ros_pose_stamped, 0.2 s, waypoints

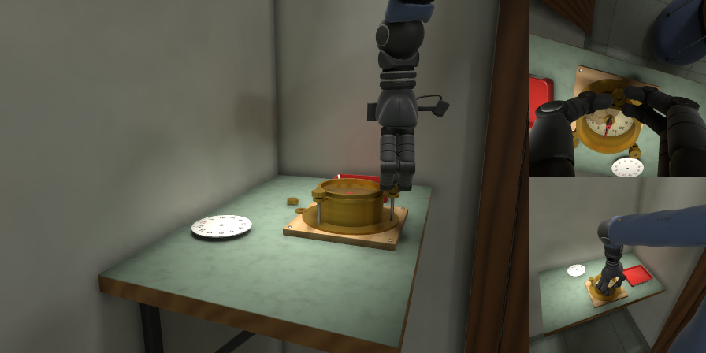R 629 -74 83, 0 0 -100, -84 54 0, 14, tips 0 -19 158, 15 18 161, -15 17 161. Base. Camera 41 374 279, 92 -31 -23, -33 -94 -3
pose: {position: {x: 0.6292, y: -0.0738, z: 0.0832}, orientation: {x: 0.481, y: -0.877, z: 0.002, w: 0.000}}
gripper: {position: 0.0140}
thumb: {thumb_x: 0.0000, thumb_y: -0.0190, thumb_z: 0.1585}
index: {index_x: 0.0152, index_y: 0.0176, index_z: 0.1608}
middle: {middle_x: -0.0152, middle_y: 0.0174, middle_z: 0.1608}
base: {forward: 0.0000, left: 0.0000, turn_left: 0.000}

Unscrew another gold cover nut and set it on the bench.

pose: {position: {x: 0.6280, y: -0.0743, z: 0.0821}, orientation: {x: 0.664, y: -0.748, z: 0.001, w: 0.000}}
gripper: {position: 0.0000}
thumb: {thumb_x: 0.0000, thumb_y: -0.0082, thumb_z: 0.1521}
index: {index_x: 0.0152, index_y: 0.0071, index_z: 0.1555}
middle: {middle_x: -0.0152, middle_y: 0.0078, middle_z: 0.1560}
base: {forward: 0.0000, left: -0.0001, turn_left: 0.000}
